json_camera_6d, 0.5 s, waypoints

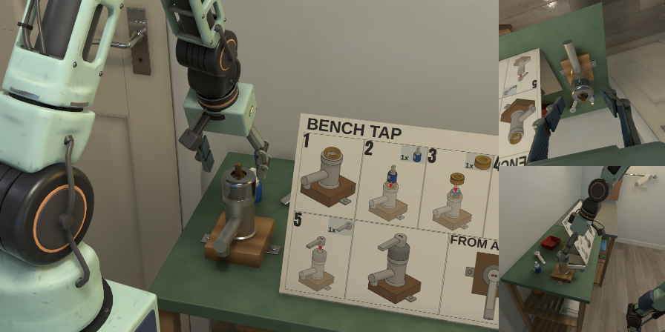R -25 -3 1354, 12 57 81, -96 -15 25, 82. Base. Camera 918, -2 -84 -54
{"arm": {"position": [-0.025, -0.003, 1.354], "rotation": [-0.259, 0.809, -0.528, -0.958, -0.146, 0.245], "gripper": 0.082}, "base": [0.000, 0.000, 0.000]}

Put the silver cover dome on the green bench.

{"arm": {"position": [-0.021, 0.025, 1.391], "rotation": [-0.261, 0.803, -0.535, -0.958, -0.148, 0.244], "gripper": 0.077}, "base": [0.000, 0.000, 0.000]}
